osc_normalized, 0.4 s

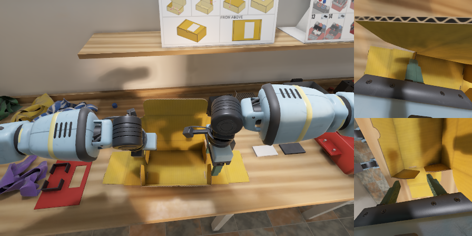R 426 -114 104, 0 0 -100, 100 8 0, 69. L 495 118 83, 43 -1 -90, -1 -100 1, 0. Base. Head 0 46. Camera 164 0 571, 70 0 -71, 0 -100 0

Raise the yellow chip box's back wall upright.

[0.014, 0.010, -0.074, 0.000, 0.000, 0.000, -0.26, 0.000, 0.000, 0.000, 0.000, 0.000, 0.000, 1.00, 0.000, 0.000, 0.000, 0.000, 0.000]
